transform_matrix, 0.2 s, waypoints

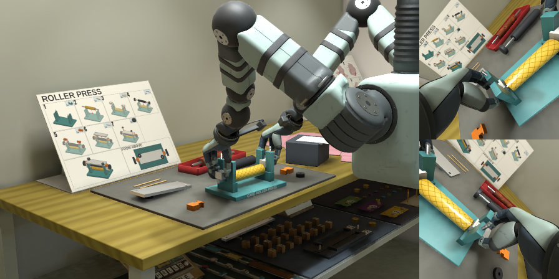R 481 -90 75, 2 14 -99, 99 -11 0, 22, tips 13 21 105, 20 55 105, 6 55 105, -9 37 46. L 501 97 75, -2 -14 -99, -99 12 1, 22, tips 13 -21 104, 20 -56 105, 5 -56 105, -8 -36 47. Base. Camera -460 1219 493, 65 -73 -22, -75 -66 -2
right matrix: 0.111 0.994 0.019 0.481 0.984 -0.112 0.140 -0.090 0.141 0.003 -0.990 0.075; gripper: 0.022; thumb: 0.013 0.021 0.105; index: 0.020 0.055 0.105; middle: 0.006 0.055 0.105; ring: -0.009 0.037 0.046
left matrix: -0.120 -0.992 -0.024 0.501 -0.983 0.122 -0.137 0.097 0.139 0.007 -0.990 0.075; gripper: 0.022; thumb: 0.013 -0.021 0.104; index: 0.020 -0.056 0.105; middle: 0.005 -0.056 0.105; ring: -0.008 -0.036 0.047
base: 0.000 0.000 0.000

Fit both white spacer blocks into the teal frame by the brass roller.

right matrix: 0.110 0.994 0.019 0.482 0.984 -0.112 0.140 -0.089 0.141 0.003 -0.990 0.076; thumb: 0.013 0.022 0.105; index: 0.020 0.057 0.105; middle: 0.005 0.056 0.105
left matrix: -0.122 -0.992 -0.024 0.502 -0.983 0.124 -0.137 0.097 0.138 0.007 -0.990 0.075; gripper: 0.023; index: 0.020 -0.057 0.105
